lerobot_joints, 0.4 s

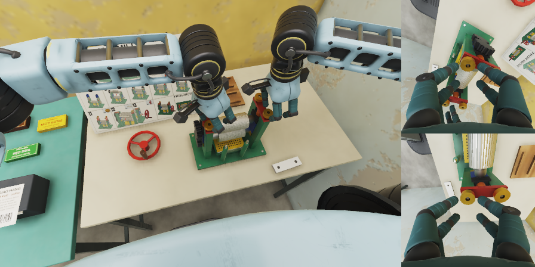R joints 90 70 -90 128 -96 100 -120, 377 -289 236, -1 -21 -98, 100 -5 0, 32, tips 19 -24 131, 19 24 131, -19 24 131, -19 -24 131. L joints 93 4 -93 96 -93 77 118, 385 -118 235, 9 -18 -98, 91 42 0, 31, tips 18 24 131, 19 -24 131, -19 -24 131, -19 24 131. Torso joints 766. Base. Camera 118 -17 649, 48 -12 -87, -23 -97 0
{"right_j1.pos": 90.1, "right_j2.pos": 70.1, "right_j3.pos": -90.3, "right_j4.pos": 127.8, "right_j5.pos": -96.2, "right_j6.pos": 100.2, "right_j7.pos": -119.7, "right_grip.pos": 29, "right_thumb_x.pos": 18.8, "right_thumb_y.pos": -24.4, "right_thumb_z.pos": 130.7, "right_index_x.pos": 18.6, "right_index_y.pos": 24.2, "right_index_z.pos": 131.1, "right_middle_x.pos": -18.6, "right_middle_y.pos": 23.7, "right_middle_z.pos": 131.1, "right_ring_x.pos": -18.6, "right_ring_y.pos": -23.9, "right_ring_z.pos": 130.9, "left_j1.pos": 93.0, "left_j2.pos": 4.3, "left_j3.pos": -93.0, "left_j4.pos": 96.3, "left_j5.pos": -92.8, "left_j6.pos": 76.6, "left_j7.pos": 117.9, "left_grip.pos": 28, "left_thumb_x.pos": 18.5, "left_thumb_y.pos": 23.6, "left_thumb_z.pos": 130.9, "left_index_x.pos": 18.6, "left_index_y.pos": -23.8, "left_index_z.pos": 131.0, "left_middle_x.pos": -18.6, "left_middle_y.pos": -23.6, "left_middle_z.pos": 130.8, "left_ring_x.pos": -18.6, "left_ring_y.pos": 23.8, "left_ring_z.pos": 130.9, "t1.pos": 765.8, "forward.pos": 0.0, "left.pos": 0.0, "turn_left.pos": 0.0}

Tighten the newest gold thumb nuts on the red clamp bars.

{"right_j1.pos": 88.8, "right_j2.pos": 72.0, "right_j3.pos": -90.4, "right_j4.pos": 130.3, "right_j5.pos": -100.4, "right_j6.pos": 96.7, "right_j7.pos": -140.5, "right_grip.pos": 19, "right_thumb_x.pos": 18.8, "right_thumb_y.pos": -18.6, "right_thumb_z.pos": 130.7, "right_index_x.pos": 18.6, "right_index_y.pos": 17.2, "right_index_z.pos": 131.1, "right_middle_x.pos": -18.6, "right_middle_y.pos": 17.3, "right_middle_z.pos": 131.1, "right_ring_x.pos": -18.6, "right_ring_y.pos": -17.9, "right_ring_z.pos": 130.9, "left_j1.pos": 93.7, "left_j2.pos": 2.8, "left_j3.pos": -94.6, "left_j4.pos": 96.5, "left_j5.pos": -95.9, "left_j6.pos": 77.7, "left_j7.pos": 141.0, "left_grip.pos": 9, "left_thumb_x.pos": 18.4, "left_thumb_y.pos": 20.3, "left_thumb_z.pos": 131.0, "left_index_x.pos": 18.6, "left_index_y.pos": -17.5, "left_index_z.pos": 131.0, "left_middle_x.pos": -18.6, "left_middle_y.pos": -18.2, "left_middle_z.pos": 130.8, "left_ring_x.pos": -18.6, "left_ring_y.pos": 17.8, "left_ring_z.pos": 130.9, "t1.pos": 765.8, "forward.pos": 0.0, "left.pos": 0.0, "turn_left.pos": 0.0}
